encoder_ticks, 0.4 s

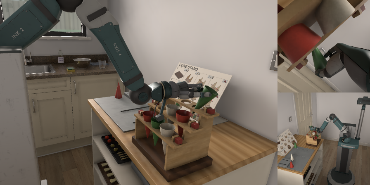R joints 104 40 110 -65 -93, -137 -661 274, -77 -63 10, 63 -78 0, 29, tips 16 16 125, 15 77 126, 7 43 71. Torso joints 722. Base. Camera -593 -130 473, 83 -47 -31, -48 -88 4
3228,2508,3300,1305,985,29,16,16,125,15,77,126,7,43,71,722,0,0,2048

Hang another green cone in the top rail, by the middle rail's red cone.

3225,2497,3317,1306,989,26,16,18,125,16,75,125,7,43,71,722,0,0,2048
